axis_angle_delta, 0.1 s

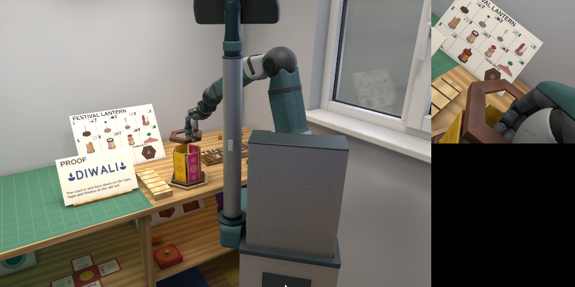R 362 436 228, -6 11 -99, 71 70 4, 19, tips 14 29 124, 21 63 125, 4 63 125. Base. Camera -910 1 729, 90 23 -37, 24 -97 -1

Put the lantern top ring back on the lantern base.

position: 0.0 0.0 -3.6; rotation: 0.64 -0.72 -0.26 0.3; gripper: 0.5; thumb: 0.0 1.0 -0.2; index: 0.0 -0.5 -0.1; middle: 0.0 -0.4 -0.2
base: 0.0 0.0 0.0
